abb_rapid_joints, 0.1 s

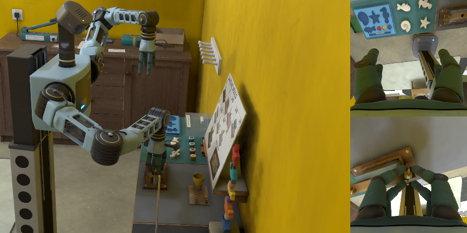R joints 72 34 -82 106 -105 92 -8, 431 -86 86, 0 0 -100, -19 -98 0, 10, tips 18 -12 131, 19 13 131, -19 13 131, -19 -13 131. L joints 11 123 22 122 -44 97 -52, 316 291 371, 0 0 -100, 0 -100 0, 112, tips 19 66 131, 19 -66 131, -19 -66 131, -19 66 131. Torso joints 668. Base. Camera 639 -1681 1011, -8 91 -40, 99 12 6
T_ROB_R: MoveAbsJ [72.5,34.0,-82.3,106.0,-104.5,91.6,-8.2], vmax, fine, tool0;
T_ROB_R: g_MoveTo 9.5;
T_ROB_R: Set_thumb [18.5,-12.3,131.0];
T_ROB_R: Set_index [18.6,13.5,131.0];
T_ROB_R: Set_middle [-18.6,13.3,131.2];
T_ROB_R: Set_ring [-18.6,-13.1,131.2];
T_ROB_L: MoveAbsJ [10.9,123.0,21.6,121.9,-44.5,97.1,-51.8], vmax, fine, tool0;
T_ROB_L: g_MoveTo 111.7;
T_ROB_L: Set_thumb [18.6,66.1,131.0];
T_ROB_L: Set_index [18.6,-66.1,131.0];
T_ROB_L: Set_middle [-18.6,-66.1,131.0];
T_ROB_L: Set_ring [-18.6,66.1,131.0];
Set_torso [667.9];
Set_base [0.0,0.0,0.0];

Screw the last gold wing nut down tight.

T_ROB_R: g_MoveTo 0.5;
T_ROB_R: Set_thumb [18.5,-7.2,131.0];
T_ROB_R: Set_index [18.6,8.5,131.0];
T_ROB_R: Set_middle [-18.6,8.3,131.2];
T_ROB_R: Set_ring [-18.6,-8.1,131.2];
